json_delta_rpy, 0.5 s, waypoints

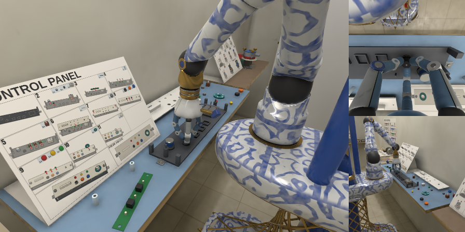R 310 131 35, 0 0 -100, 50 86 0, 15, tips 0 -16 147, 13 7 146, -13 7 147. Base. Camera 57 663 433, 43 -76 -48, -86 -51 3

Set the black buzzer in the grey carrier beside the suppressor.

{"arm": {"position": {"x": 0.5, "y": -0.5, "z": -7.2}, "grip": 0.00, "thumb": {"thumb_x": 0.0, "thumb_y": 10.3, "thumb_z": -4.7}, "index": {"index_x": -12.8, "index_y": -7.1, "index_z": -6.8}, "middle": {"middle_x": 13.0, "middle_y": -7.3, "middle_z": -7.0}}}
